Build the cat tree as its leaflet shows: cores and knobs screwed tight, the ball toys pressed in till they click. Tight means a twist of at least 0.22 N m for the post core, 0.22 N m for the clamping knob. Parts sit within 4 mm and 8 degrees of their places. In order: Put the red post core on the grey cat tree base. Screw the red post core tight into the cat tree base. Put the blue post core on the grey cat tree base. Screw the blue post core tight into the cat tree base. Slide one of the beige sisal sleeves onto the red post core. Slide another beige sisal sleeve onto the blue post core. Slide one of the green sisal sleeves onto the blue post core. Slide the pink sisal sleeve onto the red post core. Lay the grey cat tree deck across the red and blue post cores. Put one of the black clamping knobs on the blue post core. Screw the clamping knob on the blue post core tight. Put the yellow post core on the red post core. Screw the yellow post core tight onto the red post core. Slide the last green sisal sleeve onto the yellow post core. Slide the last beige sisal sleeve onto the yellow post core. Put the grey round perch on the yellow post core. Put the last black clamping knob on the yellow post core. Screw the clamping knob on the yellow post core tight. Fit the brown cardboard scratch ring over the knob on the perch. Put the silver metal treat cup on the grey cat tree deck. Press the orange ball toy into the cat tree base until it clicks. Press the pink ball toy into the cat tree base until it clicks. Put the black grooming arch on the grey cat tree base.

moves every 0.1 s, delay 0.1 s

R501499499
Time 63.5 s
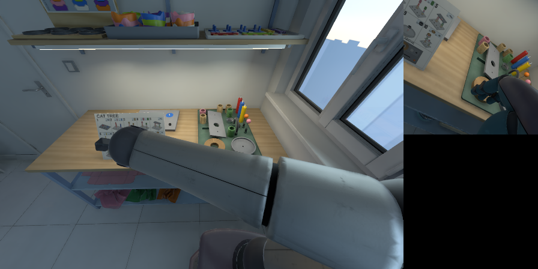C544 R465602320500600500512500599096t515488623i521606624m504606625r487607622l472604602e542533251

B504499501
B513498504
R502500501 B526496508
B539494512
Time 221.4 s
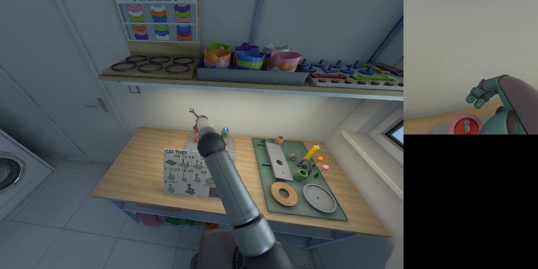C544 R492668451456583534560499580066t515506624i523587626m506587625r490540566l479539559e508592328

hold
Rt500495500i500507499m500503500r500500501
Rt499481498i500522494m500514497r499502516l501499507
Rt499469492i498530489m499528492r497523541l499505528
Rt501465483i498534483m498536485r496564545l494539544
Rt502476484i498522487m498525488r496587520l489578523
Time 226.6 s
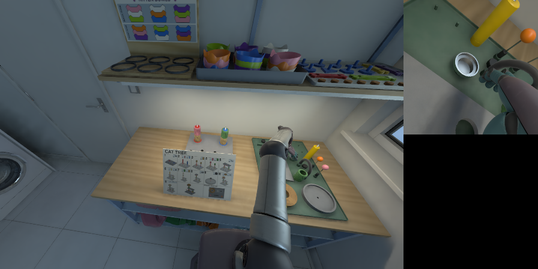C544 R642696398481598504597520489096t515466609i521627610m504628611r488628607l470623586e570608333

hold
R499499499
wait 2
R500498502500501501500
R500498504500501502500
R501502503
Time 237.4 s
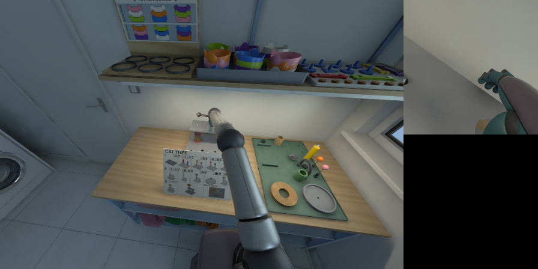C544 R517671447496600502515499599096t515468611i521625611m504625612r488626609l471619591e526593334

R501471499
R501471498
R501478498
hold
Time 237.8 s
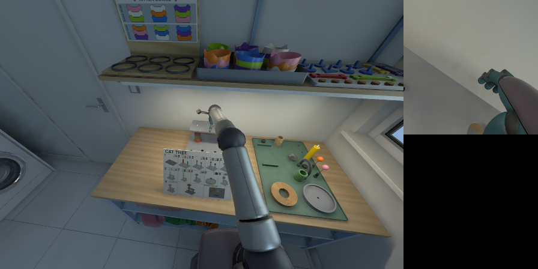C544 R517663447496600502515498599096t515468611i521625611m504625612r488626609l471619591e526589332

hold
hold
hold
hold
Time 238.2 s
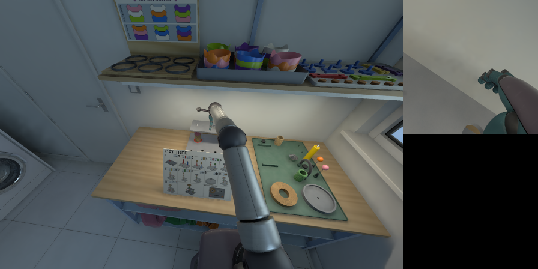C544 R517661447496600502515499599096t515468611i521625611m504625612r488626609l471619590e526589332

Rt500502502i499497502m500493503r500498501
Rt501507506i497492507m500465505r499476507l500495505
Rt501513509i495485510m501432486r500436498l502465515
Rt499516510i495484510m502433466r502424472l506430500
Rt499513507m501458464r503444455l507430467
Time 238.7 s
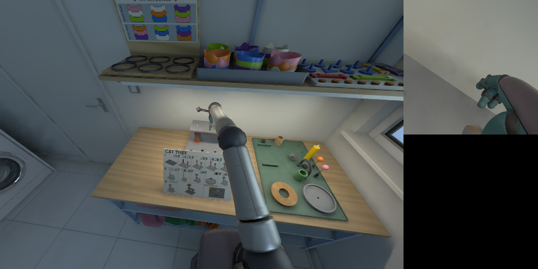C544 R517661447496600502515499599090t516480620i517611621m505559601r487563606l473579606e526589332

Rt501507503m501485475r502477464l506460455
Rt501503501r501495484l502490471
Rt500501500m500499494l500500490
Rr500500498l500500496
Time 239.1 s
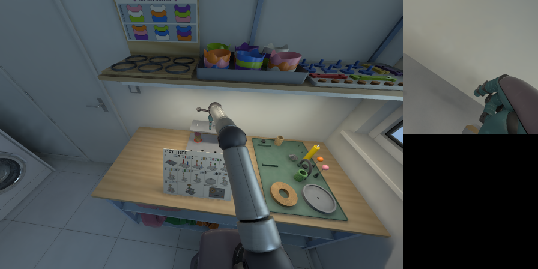C544 R517661447496600502515499599072t516488623i515606623m506544576r490540571l479539562e526589332

Rr500500498l500500498
Rr500500498
Rr500500498
Rr500500498
Rr500500498
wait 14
B500499500
B500492500
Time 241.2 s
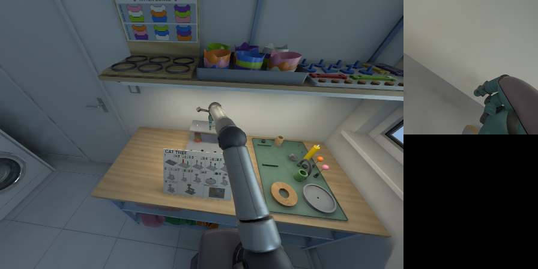C544 R517661447496600502515499599072t515488623i515606623m506544574r490540567l478539560e526589332

B500479500
B500464500
R505498498500500501500 B500452500
B499443500
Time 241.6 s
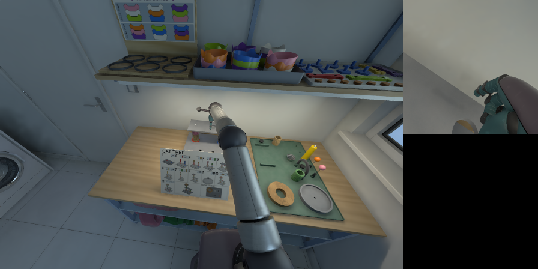C544 R518661447496600502515499599072t515488623i515606623m506544574r490540567l478539560e528588332

B499438500
B500438500
B500442500
B500450500
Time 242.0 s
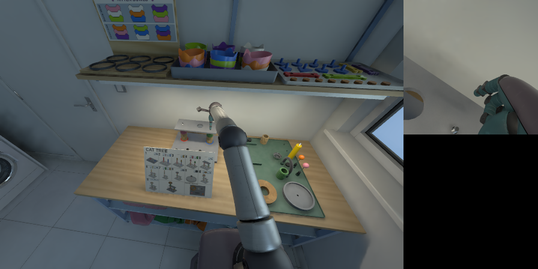C544 R517661447495600502515499599072t515488623i515606623m506544574r490540567l478539560e529589332

B499460501
B500474500
B500488500
hold
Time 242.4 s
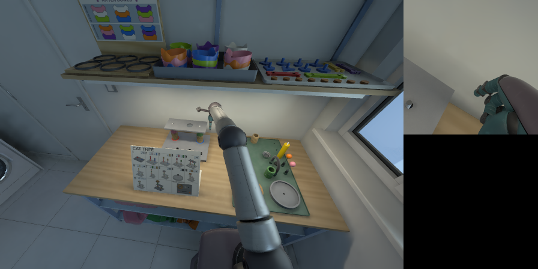C544 R516661447495600502515499599072t515488623i515606623m506544574r490540567l478539560e525589333

hold
hold
hold
hold
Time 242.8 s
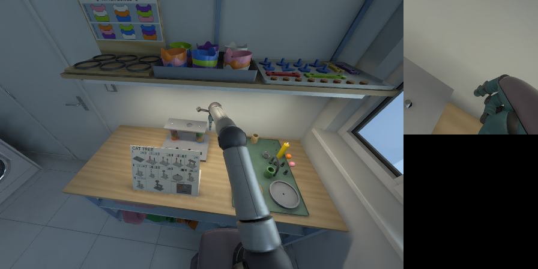C544 R517661447495600502515499599072t515488623i515606623m506544574r490540567l478539560e527589332

B500500500
hold
hold
hold
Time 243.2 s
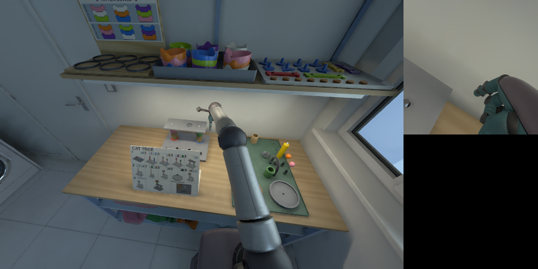C544 R517661447495600502515499599072t515488623i515606623m506544574r490540567l478539560e526589332

hold
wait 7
R510503499502503502500t500514502i500486502
R521507500503506504500t500518502i500482502
R539514502506511506500t500516501i500485501
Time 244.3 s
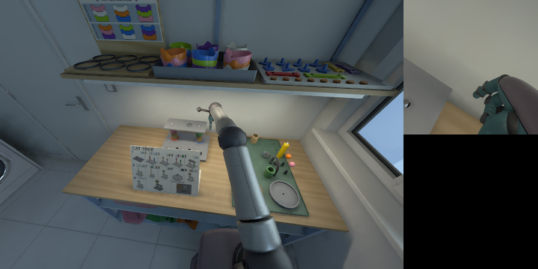C544 R519662447494600503517498598055t515499625i515594626m506544574r490540567l478539560e527588332

R552520503508515509500t500511500i500489500
R564526504510518510500t500512500i500489500
R571529504511520512500t500507500i500489500
R575531504511522512500t500504500i500495500
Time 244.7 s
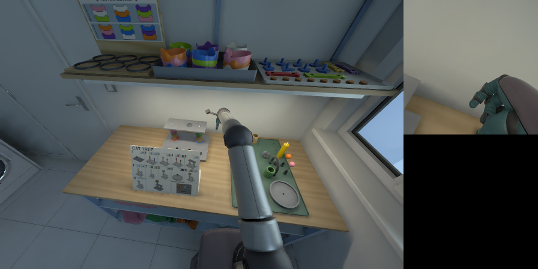C544 R536669449486598514535492593033t515513625i515579626m506544574r490540567l478539560e534588333

R576531504512522512500t500502500i500497500
R576531504512523512500t500502500
R576532504512522513500t500503500
R576531505512522513500t500503499i500495499r500500499l501500499
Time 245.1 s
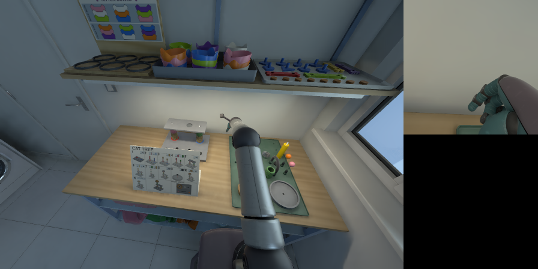C544 R559679452478593530557487581030t515516625i515577626m506544574r490540567l478539560e542594335

R574533505512522512500t501510498i501489498m500500498r500500497l501501498
R563537503510519510500t500501500i500501500m501500500r500500499l501500500
R549541502508515508500i500504501m500500501r500500501l500500501
R531539501506510505500
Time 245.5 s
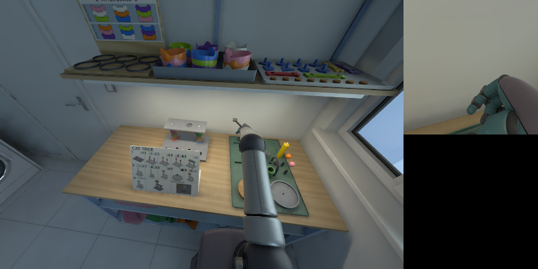C544 R579690454475586545574487565025t515519624i515574625m506544574r490540566l479539559e550606338

R517534500
R507522499
hold
hold
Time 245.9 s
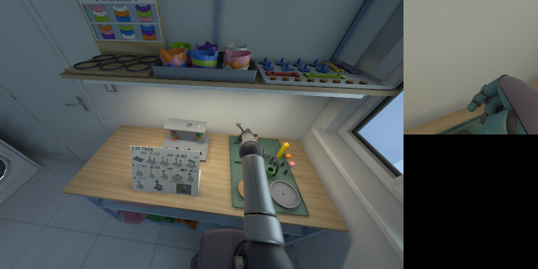C544 R584699454476584549578487561027t515518624i516576626m506544574r490540566l479539560e552615338

R500500499500500500500i499500500
R500499499
hold
R501500499
R501508499500504500500
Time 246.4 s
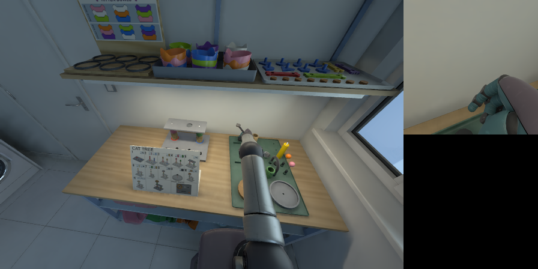C544 R583699454476584549578487561027t515518624i515576626m506544574r490540566l479539560e552615339

R500517500500508500500
R498525500500508500500
R497528501500506500500
R498525500
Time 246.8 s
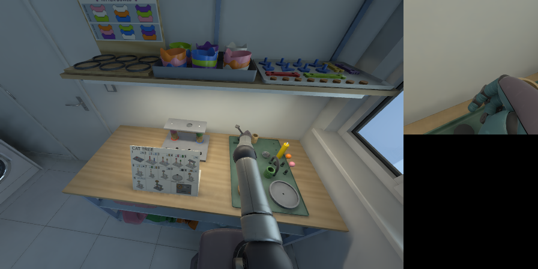C544 R584706455479584550582487556027t515518624i515576626m506544574r490540566l479539560e545625339

R499521499
R499513498
hold
hold
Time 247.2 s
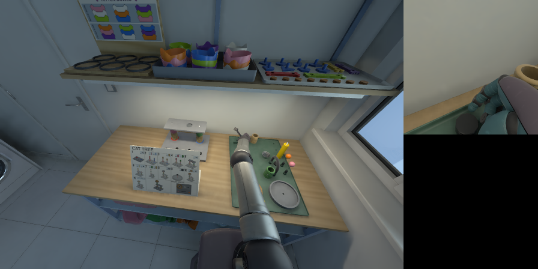C544 R583711455480584550583487555027t516518624i515576626m506544574r490540566l479539560e545631339

Rt499506500i500493500
Rt499503500i500496500
Rt500514497i502486497m500500498r500500498l500500498
Rt501526493i503475492m500500497r500500497l501500497
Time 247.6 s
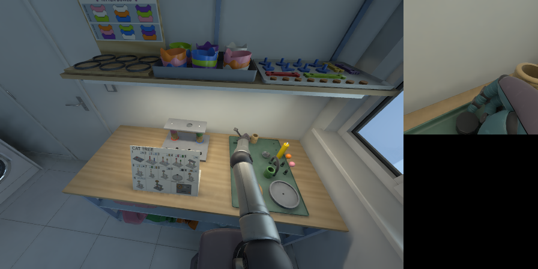C544 R583712455480584550583487555021t516522624i515572626m506543574r490540566l479539560e545631339

Rt502528491i504473490m500500497r500500497
Rt501519495i502482495m500500497r500500497l501501497
Rt501516496i502485496m500500497r500500497
Rm500500497r500500497l500500498
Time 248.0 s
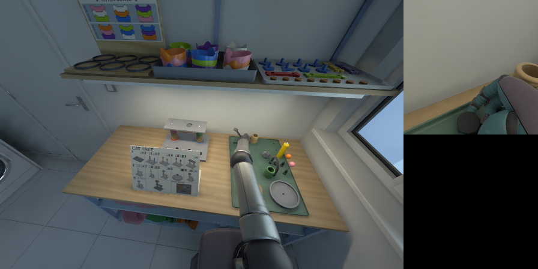C544 R583712455480584550583487555015t516526624i516568625m506544570r490540562l479540556e545631339

Ri502484496m500500497r500500497l500500498
hold
Rm500500497r500501497l500501498
hold
Rm500500497r500501498l500501498
R501497499
R501488499
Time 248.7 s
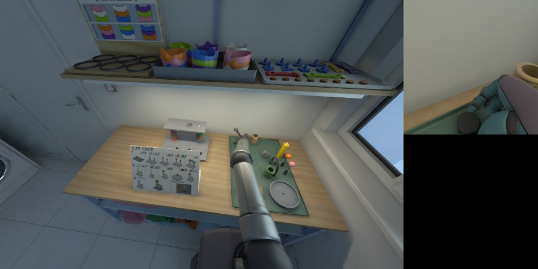C544 R583712455480584550583487555015t516526624i516568625m506544564r490541557l478541552e545631339

R501475499m500501499r500501499l500501499
R500456498500498500500
R498440496500496500500
R494428493500490501500t502516496r499502499
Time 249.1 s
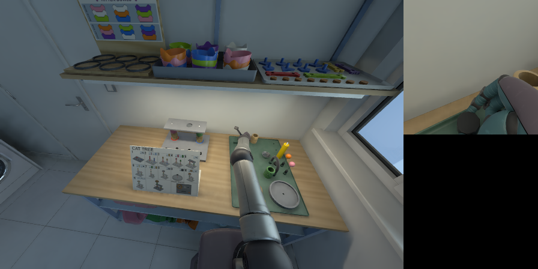C544 R584704455480584550582487555016t515526624i516568625m506544563r490542556l478542551e545620339

R489424491500484501500t502518495i502482495
R483427489500477501500t502520494i502481494
R478431488500472500500t503523493i503478493
R475436487500467500500t503528490i504473490e576461464
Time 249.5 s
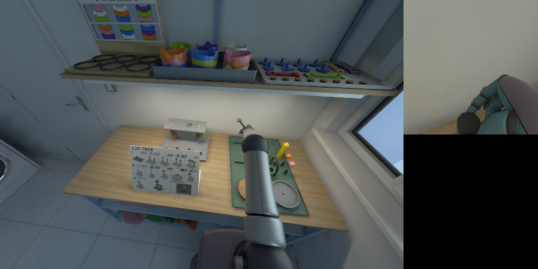C544 R580682452471584546573488568016t516526624i515568625m506545563r490543556l478542551e560596333

R472438485501462500500t504531488i505471488e575480464
R471441484501458500500
R470446483502456500500t503530489
R474454483502459501500
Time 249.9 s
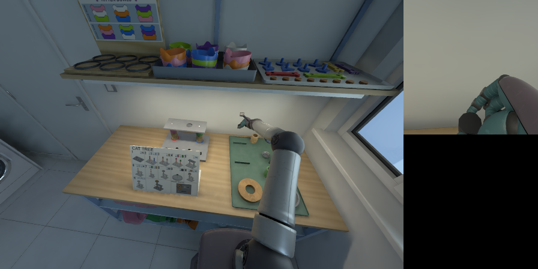C544 R570664447456584531541488590013t517528623i515567624m506545563r490543556l478542551e580590324

R479466485502465501500
R485477488501475501500
R492488492500485501500
R496494495500493501500
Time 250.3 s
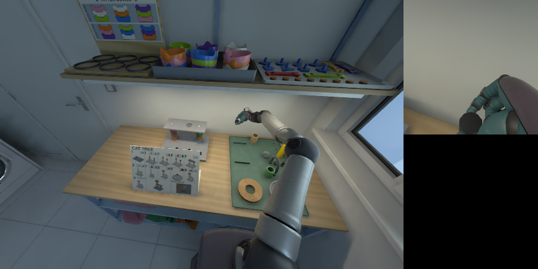C544 R563654443448584515507486599013t517528624i515567624m506545563r490543556l478542551e585594322

hold
hold
hold
hold
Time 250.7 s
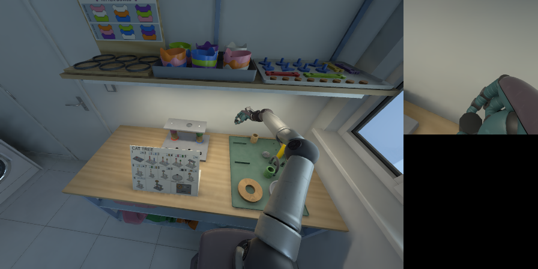C544 R562653442447584513503487599013t517528624i515567624m506545563r490543556l478542551e586595322

hold
hold
R498500499
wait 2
R499499499
hold
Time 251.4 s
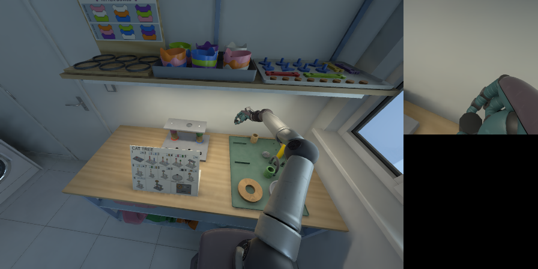C544 R562653442447584513503487599013t517528624i515567624m506545563r490543556l478542551e586595322

hold
B500503500
B500511500
B501524500
B501538500
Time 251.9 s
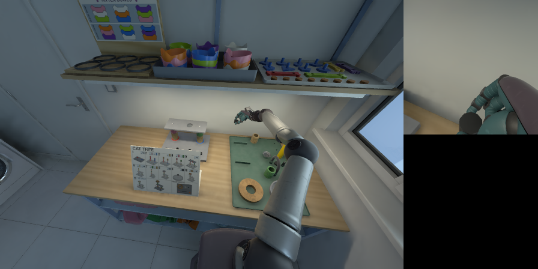C544 R561653442447583513503487599013t517528624i515567624m506545563r490543556l478542551e584595322

B501550500
B501558500
B501563500
B501565500
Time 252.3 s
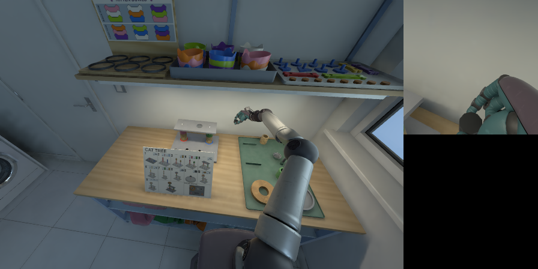C544 R562653442447584513503487599013t517528624i515567624m506545563r490543556l478542551e585595322

B501563500
B501559500
Rt501529489 B501552500
B501543500
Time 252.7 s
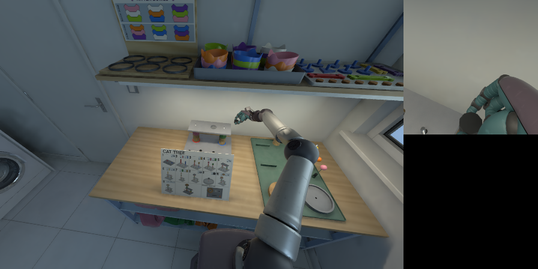C544 R562653442447584513503487599013t516528624i515567624m506545563r490543556l478542551e586595322

B501531500
B500517500
hold
hold
